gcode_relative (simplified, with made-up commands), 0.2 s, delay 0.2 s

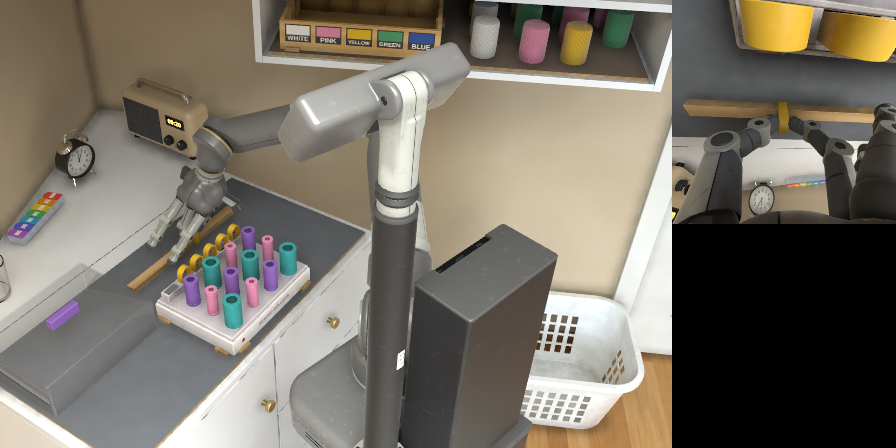R 738 -24 860, 28 14 -95, -30 95 5, 9, tips 0 -18 175, 30 118 163, 0 15 178, -30 118 163. Base. Camera -505 680 1986, 57 -53 -62, -68 -74 1

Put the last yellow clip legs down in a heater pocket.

G91 G1 X-5.3 Y6.9 Z34.4 A0.0 B-0.2 C-3.7 S0.0
M100 (index) 0.0 -4.7 2.6
M100 (ring) 0.0 -4.8 2.6
